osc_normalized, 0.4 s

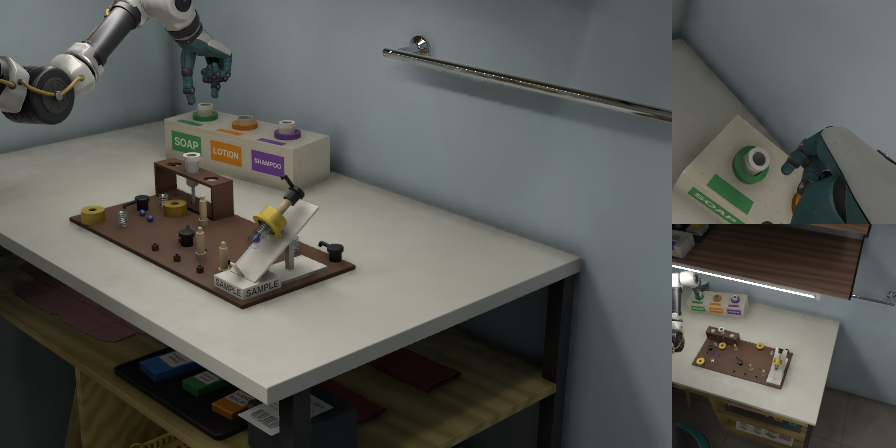R 685 -345 946, -2 0 -100, 98 -17 -2, 33, tips 15 14 124, 15 80 126, 6 44 73, -10 41 64, -22 40 57. Base. Camera -1131 -1425 1469, 86 38 -35, 40 -91 0

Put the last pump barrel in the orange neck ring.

[-0.361, -0.169, 0.054, -0.002, -0.007, 0.424, 0.31, 0.000, 0.000, 0.000, 0.000, 0.000, 0.000, 0.000, 0.000, 0.000, 0.001, 0.001, 0.015, -0.001, -0.001, 0.007, 0.000, 0.000, 0.000]
